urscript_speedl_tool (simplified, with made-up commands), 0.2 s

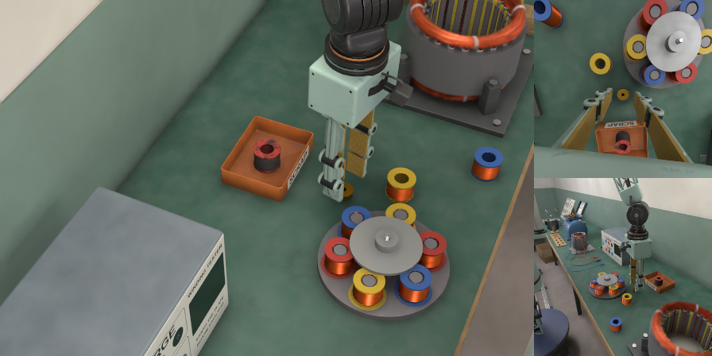R 117 1013 936, 0 100 -1, -61 -1 -80, 54. Camera 1066, -1 74 68, 100 1 0

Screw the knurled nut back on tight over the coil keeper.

speedl(in_tool([-0.001, -0.001, 0.077, 0.00, 0.00, 0.00]), a=5)
rq_move(177)
